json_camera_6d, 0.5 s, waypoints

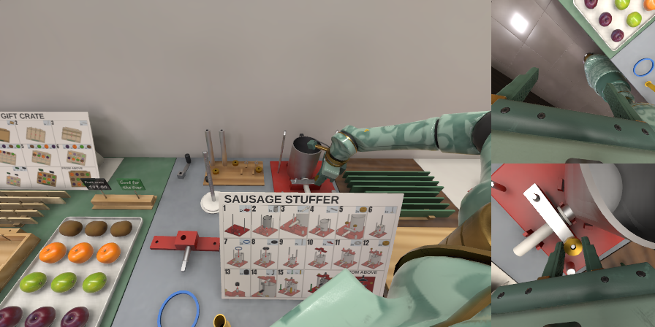R 275 57 738, -10 58 81, 38 -73 57, 29. L -511 258 137, 0 72 70, 87 -34 35, 110. Base. Camera 624, 0 -72 -69
{"right": {"position": [0.275, 0.057, 0.738], "rotation": [-0.921, -0.361, 0.146, 0.377, -0.731, 0.568], "gripper": 0.029}, "left": {"position": [-0.511, 0.258, 0.137], "rotation": [-0.494, -0.605, 0.625, 0.869, -0.344, 0.354], "gripper": 0.110}, "base": [0.000, 0.000, 0.000]}

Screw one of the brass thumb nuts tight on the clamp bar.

{"right": {"position": [0.274, 0.059, 0.736], "rotation": [-0.035, -0.810, 0.585, 0.995, 0.028, 0.099], "gripper": 0.019}, "left": {"position": [-0.512, 0.260, 0.137], "rotation": [-0.494, -0.605, 0.624, 0.869, -0.345, 0.354], "gripper": 0.110}, "base": [0.000, 0.000, 0.000]}
